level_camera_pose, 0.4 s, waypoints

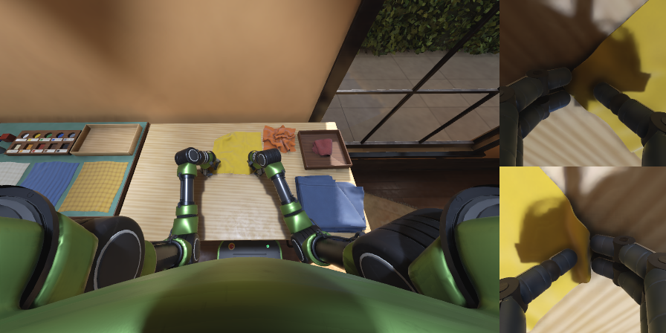R 31 811 406, -1 100 1, 68 2 -73, 12, tips 0 -14 142, 12 15 144, -12 15 144. L -202 810 405, 1 100 2, 72 -2 69, 20, tips 0 19 143, 12 -18 145, -12 -18 145. Base. Head 0 62. Camera 1625, 0 88 47, 100 0 0
R508703352499600501568502427012t500500500i500500500m500500500 L449702351501600502572498569020t500500500i500500500m500500500 B500500500 E500500

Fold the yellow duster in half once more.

R508703352499600501568501427042t500483503i500515503m500515503 L449703351501600501572498569042t500513502i500489502m500488502
